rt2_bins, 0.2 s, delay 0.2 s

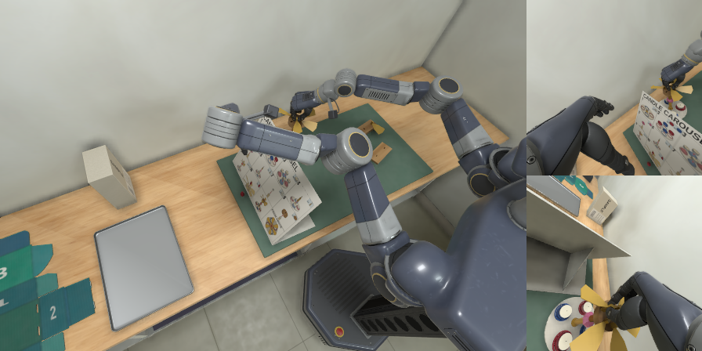R 674 -21 222, 16 -5 -99, 66 75 7, 0, tips 16 38 124, 18 53 126, 6 45 63, -10 43 56, -22 42 51. L 602 290 417, 2 -23 -97, -93 35 -10, 96, tips 15 12 123, 21 -106 124, 4 -106 125, -13 -107 122, -28 -104 102. Base. Camera 198 537 981, 39 -33 -86, -60 -80 4

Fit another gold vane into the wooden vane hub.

0 128 128 129 128 128 128 247 128 125 128 127 131 128 128 128 128 128 128 128 128 128 128 128 128 128 128 128 128 0 128 128 128 128 128 128 128 128 128 128 128 128 128 128 128 128 128 128
